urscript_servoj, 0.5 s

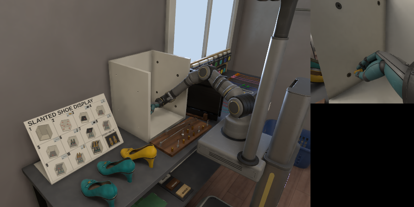R joints 21 64 20 78 70 65 -81, 546 151 115, -32 79 -53, 80 52 30, 4, tips 13 30 104, 20 47 105, 5 47 105. Torso joints 574. Base. Camera -232 986 773, 58 -68 -45, -76 -65 2
servoj([0.3628, 1.1152, 0.3478, 1.3670, 1.2199, 1.1299, -1.4204])
rq_move(242)
set_thumb([0.013, 0.030, 0.104])
set_index([0.020, 0.047, 0.105])
set_middle([0.005, 0.047, 0.105])
set_torso([0.574])
set_base([0.000, 0.000, 0.0000])

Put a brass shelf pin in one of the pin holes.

servoj([0.3419, 1.3494, 0.4073, 1.0581, 1.3901, 1.0906, -1.0920])
rq_move(255)
set_thumb([0.013, 0.039, 0.101])
set_index([0.019, 0.043, 0.103])
set_middle([0.005, 0.042, 0.103])
set_base([0.000, 0.000, -0.0002])
